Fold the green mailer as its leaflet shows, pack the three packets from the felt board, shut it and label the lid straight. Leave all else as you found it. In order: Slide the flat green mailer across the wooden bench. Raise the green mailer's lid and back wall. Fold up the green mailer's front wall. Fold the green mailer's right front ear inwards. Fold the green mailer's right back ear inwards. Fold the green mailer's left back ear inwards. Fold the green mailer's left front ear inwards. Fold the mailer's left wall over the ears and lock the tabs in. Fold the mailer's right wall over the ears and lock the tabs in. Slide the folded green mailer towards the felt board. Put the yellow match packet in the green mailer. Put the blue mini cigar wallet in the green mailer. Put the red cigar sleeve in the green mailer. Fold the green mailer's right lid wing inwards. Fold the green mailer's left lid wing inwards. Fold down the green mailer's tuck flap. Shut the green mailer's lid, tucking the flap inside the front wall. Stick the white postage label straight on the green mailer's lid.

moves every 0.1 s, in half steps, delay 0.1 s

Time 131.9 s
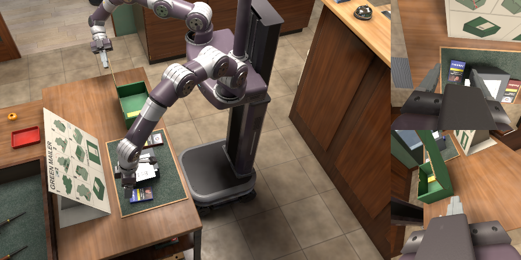C551 R391783577522555420402512482000e428704614 L436785415483598497480500598071e487691459

hold
hold
hold
hold
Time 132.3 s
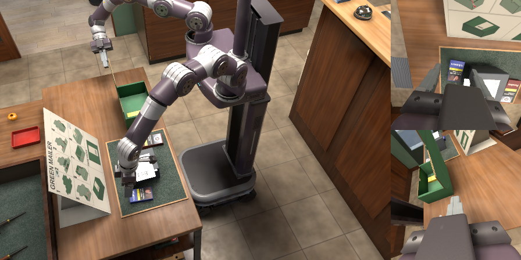C551 R391783577522555420402512482000e428704614 L437786414483598497480500598071e487691459

hold
L498524504500500494500
L494550506501500488500
L496560506503500486500
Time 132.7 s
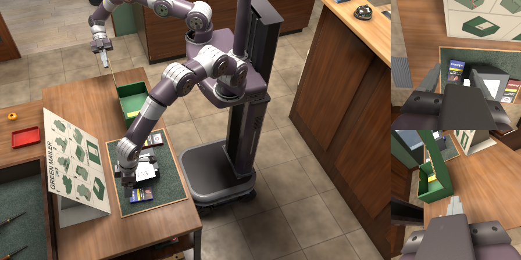C551 R391783577522555420402512482000e428704614 L436789415486599497480500598071e484696458

L500556504503500488500
L504552506501500490500
L504548506501500492500
L504542502500500494500
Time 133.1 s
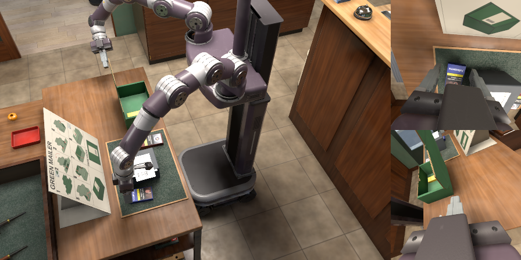C551 R391783577522555420402512482000e428704614 L435801416495600499480500598071e480706457

L502540500500500494500
L502538500500500496500
L504534502500500496500
L502520502
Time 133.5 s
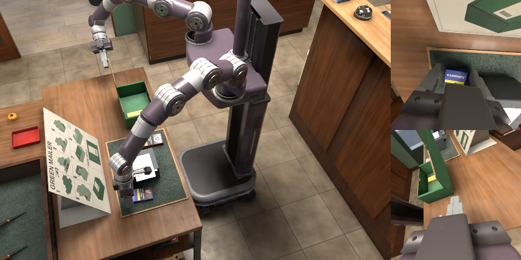C551 R391783577522555420402512482000e428704614 L436810416499600500480500598071e478715456

hold
hold
L502498502500500500491
L502498500
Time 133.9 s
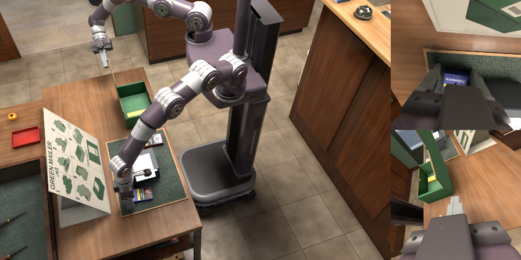C551 R391783577522555420402512482000e428704614 L435812416500600500480500598071e477716456

hold
hold
L504498502500500500460
L504498502500500500460
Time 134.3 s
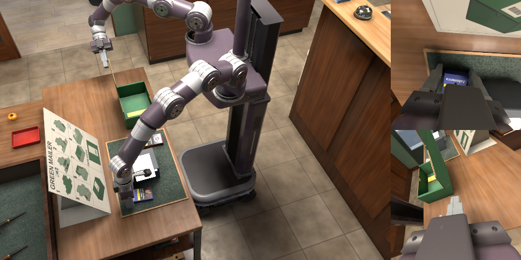C551 R391783577522555420402512482000e428704614 L436812416500600500480500598055e477716456

L502498500500500500490
L502498500500500500490
L502498500500500500490
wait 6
L504496502
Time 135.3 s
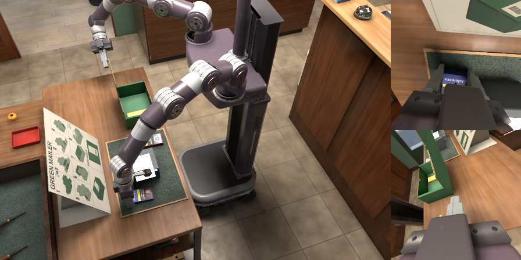C551 R391783577522555420402512482000e428704614 L436812416500600500480500598055e477716456

hold
hold
hold
L505478490
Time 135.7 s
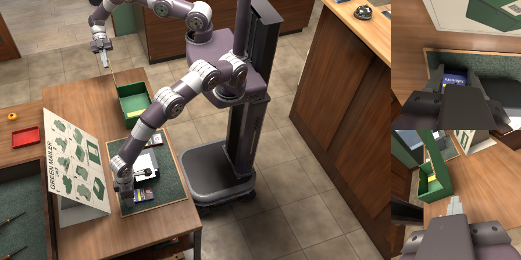C551 R391783577522555420402512482000e428704614 L436812416500600500480500598055e478715456

L507458482
L507444480500500504500
L509438487500500506500
L510424495497500510500
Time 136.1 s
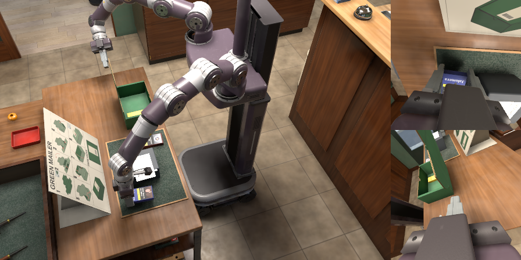C551 R391783577522555420402512482000e428704614 L437801413497600499480500598055e480708455

L516412503497500514500
L523408514499500512500
L527416518499500508500
L517446513500500504500
